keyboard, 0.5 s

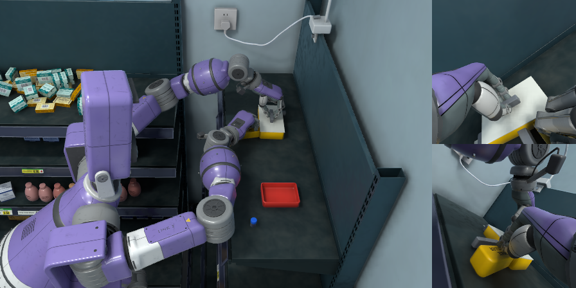R 134 961 1118, 41 75 53, 44 -67 60, 0, tips 13 51 121, 22 51 126, 4 55 127, -13 50 123. L 219 942 1166, 12 99 0, -99 12 2, 6, tips 15 -36 124, 23 -56 126, 5 -57 125, -10 -43 55. Base. Camera 999, 1 68 73, 100 -2 0

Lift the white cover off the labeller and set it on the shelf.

L> r14 x6 middle 0 2 -1
